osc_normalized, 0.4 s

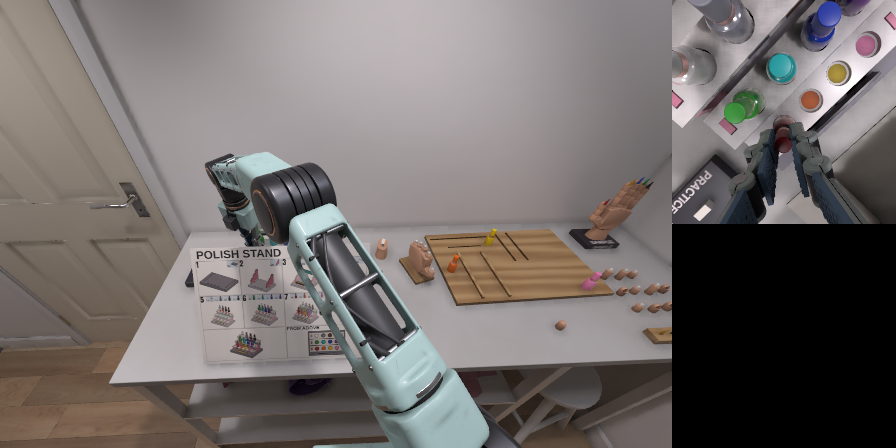R 598 359 120, 8 -5 -100, -50 -87 1, 14. Base. Head -2 40. Camera 5 132 713, 76 -3 -65, -3 -100 0

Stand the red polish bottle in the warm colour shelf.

[0.000, -0.001, -0.018, 0.000, 0.000, 0.000, 0.87, 0.000, 0.000, 0.000, 0.000, 0.000]
